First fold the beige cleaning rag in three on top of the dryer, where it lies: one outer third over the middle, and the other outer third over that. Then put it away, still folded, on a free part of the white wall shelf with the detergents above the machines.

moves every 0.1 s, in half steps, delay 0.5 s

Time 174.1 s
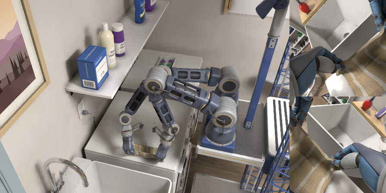C539 R486826527522597506483509402000t514536605i521540605m503537605r489538603e530729587 L522826516487598518532487594000t513467605i518460605m503462605r489461602e521699535

R513508544466500510500 L515510545466500510500
R512514540464500511500 L515514541466498510500
R511518536463500510500 L511516536464498511500
R507518529468500509500 L510518529466500510500
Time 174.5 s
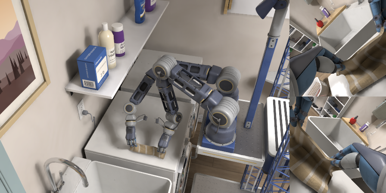C539 R488823537514597479483481403000t514536605i520540605m503537605r489538603e537736611 L524823526479597492532515594000t512467605i518460605m503462605r489461602e533702560

R505516523472500509500 L509516521469500508500
R505512516478500507500 L506512513478500507500
hold
L502500499498500501500
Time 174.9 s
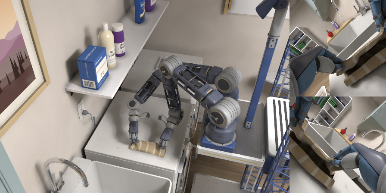C539 R490826546507588454486455412000t513536605i520540605m503537605r489538603e548754626 L527825535472590466529542586000t512467605i518460605m503462605r489461602e540715574

R501498497500500500500
L502498499
Rt502519492i496490496m501496498r500501500 Lt502478491i498511495m501504498r500499501
Rt501508496i497498498m500504499r499506500 Lt501489495i499502498m500497499r500494501
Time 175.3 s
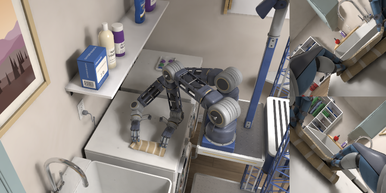C539 R491828549502580441488441420000t513536605i520540605m503537605r489538603e553765628 L527828538468582452527556578000t512467605i518460605m503463605r489461602e544725579

R503498498t500497499i498504500m500510500r500510500 L504500502t501500498i499493500m500490500r499490501
R504498502502498499500t499487500i499517501m500516501r499516500 L503500505502500499500t500511499i500484501m500484500r500484500
R506498508504498499500t500493500i499512500m500512501r501508500 L504498507506500498500t500508500i500489500m500487501r501490500
R507498510508500497500t500488500i499515498m500513500r501509500 L504496509509500499500t500512501i500488500m500487501r501490499
R507494510509500496500t500494500i499507499m500507500r501506500 L505496511511500498500r501493500
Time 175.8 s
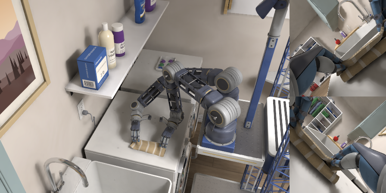C539 R491828549502580440488441420000t513536605i520540605m504537605r489539602e553765627 L527828538468582452527556578000t512467605i518460605m504462605r489461602e544725579

R507492510514500496500t500494500i500506500m500506500r500507500 L506492513514500496500m500495500r500495500
R507488510518500495500 L505486511517500493500
R506480506523500495500m500501500 L503480505522500493500
R503478501520500494500 L503480501520500494500
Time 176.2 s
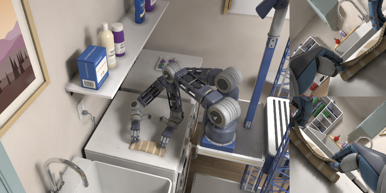C539 R492828550503582442488443419014t512526605i518552606m503552605r489553602e553763628 L528828539468583455528554580015t512474604i518447605m503447605r489446603e544723579

R502488499512500497500 L502488499511500498500
R502496499
R502498499500500500500
hold
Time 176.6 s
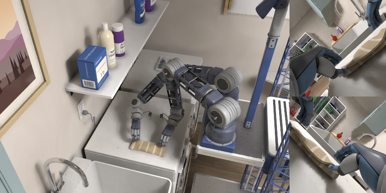C539 R493826553507589454486456411028t512519604i518560605m503560605r490560602e551753630 L529826542472590467530541586027t512481605i518441605m503440605r490440602e542715576

hold
hold
R502498496 L501500497
R501498494
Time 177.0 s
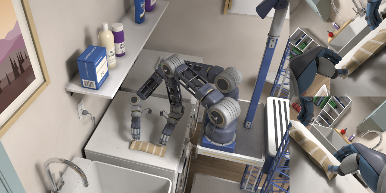C539 R493825553508591459485460409028t512519604i518560605m503560605r490560602e549749629 L529824542473592471530537588028t512481605i518441605m503440605r489440602e542711574

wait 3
R499490491512500497500t500498500i500502500m500502500r500502500 L498490489514500496500t500502500i500498500m500498500r500498500
R497480481526500492500t500496500i500503500m500504500r500503500 L494480480528500491500t500504500i500496500m500497500r500496500
R494482468534500490500i500503500 L492480469532500491500m500497500
R492490462536500489500m500502500 L492490462535500491500
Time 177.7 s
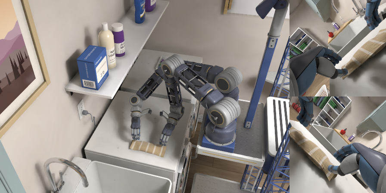C539 R493825553508591459485460409028t512519604i518560605m503560605r490560602e549749629 L529825542473592471530537588028t512481605i518441605m503440605r489440602e542712574

R490494459534500490500 L490496459535500491500
R490498459535500491500 L490500459534500490500
R491504461535500491500 L491504461534500490500
R490508463534500490500 L492508462534502490500
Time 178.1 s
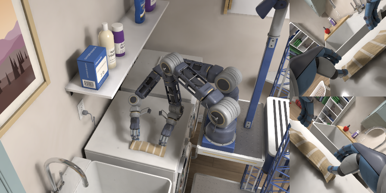C539 R492822549513596474483476404034t512516604i518562605m503563605r490563602e543738622 L527822539478597487532520593033t512484605i518437605m503438605r489437602e539703567

R493512468534500490500 L493514468534502490500
R494514473532500491500 L493516476532500491500
R497516481529500493500 L495514482529500493500
R498514487524500493500 L497514485524502493500
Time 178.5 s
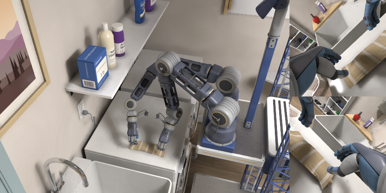C539 R489823541522598503483507402035t512516604i518563605m503563605r490563602e534725602 L525823530486598516532489594035t512484605i518437605m503437605r489436602e531695553

R500508493515500497500 L500508493516502495500
R501502497 L502502499506500498500
hold
hold
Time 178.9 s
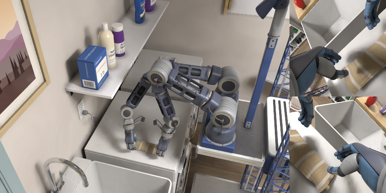C539 R488826536528593523484528405035t512515604i518563605m503563605r490563602e530723582 L524826526492593536531468590035t512484605i518437605m503437605r489436602e521696531

R503504508486500504500t501501500m500499500 L498504504486500504500i500501500r500501500
R501508516471500507500 L494510509472500509500
R501512516468500509500i500499500 L497514509466500510500t500499500
R502516506468500509500 L501516504466500510500
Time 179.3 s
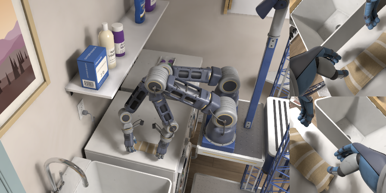C539 R488827536529591529484535408035t512515604i518563605m503563605r490563602e529723577 L524827525494590542530461587035t512484605i518437605m503437605r489436602e519697523

R502520503468500509500 L502518503468500509500
R503520505469500511500 L503520505469500508500e527548581
R503516505472500509500 L505520504472500509500
R502514503478500507500 L504516502478500507500
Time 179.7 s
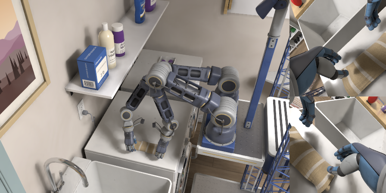C539 R487830537524596511483515403034t513516604i518563605m503562605r490563602e530727589 L522830526489596524532481593034t512484605i518438605m503437605r489437602e522700540

R503514501486500504500 L503512501486500504500
R503510498492500503500 L502510499492500503500
R502504492 L502506492
R501502483 L502502482
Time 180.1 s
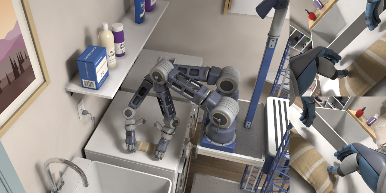C539 R487833538518598491483494402033t513516604i518562605m503562605r490563602e533739603 L523834526483598504532502595034t512484605i518438605m503437605r489437602e528710558

R501502468502500499500t499499500 L501502468
R501502458503500498500 L500502460502500499500t499500499
R501502451508500497500t499500500 L499504455508500497500
R501504451514500496500 L501506454514500496500t499499499
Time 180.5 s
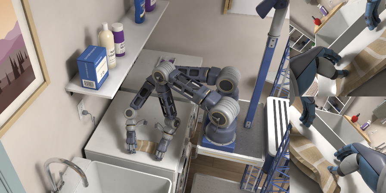C539 R487836537515598484483487402033t513516604i518562605m503562605r490563602e535744606 L523836526481598497532509594034t513484605i518438605m503437605r489437602e529714562

R500508457522500493500 L500506457523500495500
R500510464531500492500 L502508463532500491500t499498500
R499510469537500490500t499502500 L500510471536500489500
R499510477536500489500 L498508479536500489500
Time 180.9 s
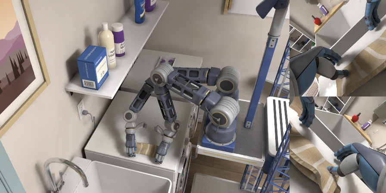C539 R487836529517598487483490402035t513515604i518562605m503562605r490563602e532743598 L522836518482598500532506594035t513485604i518438605m503437605r489437602e526715557

R499510484534500490500t499504500 L499508484536500489500t498497500
R498508487535500491500t500506500i500498500m500498500r500497500 L498508487534500490500t499494500i500503500m500503500r500502500
R498504489529500493500t500507499m500499500r500494500 L499504488529500493500t500494500m500502500r500506500
R499502491523500495500t500506500i500496500m500496500 L499502491523500495500t500495500i500504500m500504500r500505500
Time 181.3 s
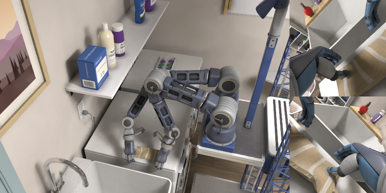C539 R486838521524596512483516403036t513514605i518562605m503562605r490563602e529738580 L522838511489596524532480593036t513486604i518438605m503437605r489437602e516712535

R501502494520500494500t500502500i499500500m500499500r500495500 L501500494520500494500t500495500i500503500m500504500
R501500494520500494500t500507499i500497500m500498500 L501500494520500494500t500498500i500501500m500501500r500504500
R499500496522500493500t500505500i500496500m500496500 L499500496521500496500t500491498i500504499m500502499r500504500
R499500496520500494500t500505500 L501500494520500494500t500497500i500501500m500501500r500503500
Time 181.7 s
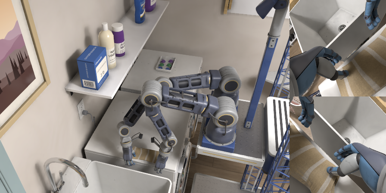C539 R486839520530590531485537408032t513516605i518561605m503561605r490560603e529739562 L521839509495590544530459586032t513484604i518440605m503439605r489440602e513710509

R501500497512500497500t500506499m500498500r500497500 L502500496512500497500t500494499i500503500m500503500r500502500
Rt499502500i500499500m500498500r500500499 Lt500499501i500501501r500499500
Rt500507498i500496499r500496500 L502498503t500495499i500503499r500502500
R503498501t499500500i500501500m500501500r499500500 L501498502500500500500t500501500i500501500r500499500
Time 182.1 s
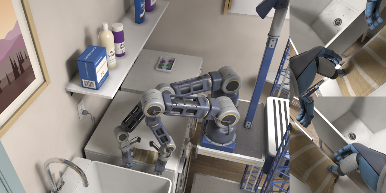C539 R485839519534582545487552415024t513521604i518557605m503558605r490556602e531745552 L521839508499582558528445579025t513480604i518443605m503442605r489445602e514709492

Rt499500500i500501500m500500501r500501500 Lt500501500
R503498501m500499500 L502498499i500499501r500498500
Rm500499500 Lt500500501
Rr500501500
